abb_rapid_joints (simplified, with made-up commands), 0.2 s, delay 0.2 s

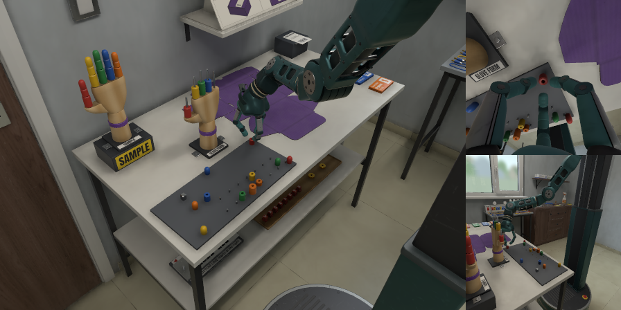R joints 24 26 48 41 -61 101, 524 -125 55, 0 0 -100, -77 -64 0, 26, tips 0 -22 152, 18 11 153, -18 11 152. Torso joints 805. Base. Camera -147 542 790, 57 -49 -66, -66 -75 -1
MoveAbsJ [23.6,26.4,48.0,40.8,-61.1,100.7], v10, fine, tool0;
g_MoveTo 26.2;
Set_thumb [0.0,-21.9,152.3];
Set_index [18.4,10.6,152.6];
Set_middle [-18.2,10.5,152.3];
Set_torso [805.2];
Set_base [0.0,0.0,0.0];

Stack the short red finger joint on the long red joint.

MoveAbsJ [23.6,29.6,37.0,44.1,-55.2,94.3], v300, fine, tool0;
g_MoveTo 26.6;
Set_thumb [0.0,-22.0,152.3];
Set_index [18.1,10.3,152.8];
Set_middle [-18.0,10.2,152.5];
